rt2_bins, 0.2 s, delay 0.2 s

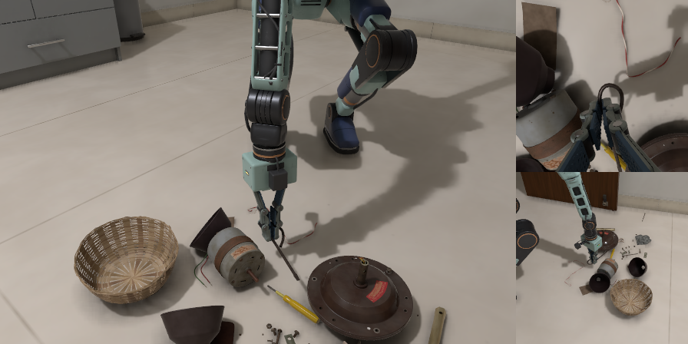R 476 -180 75, 6 2 -100, -31 95 0, 5. Camera 1139 -259 636, -85 7 -53, 8 100 0

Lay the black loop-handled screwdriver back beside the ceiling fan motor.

0 128 129 121 128 128 128 255
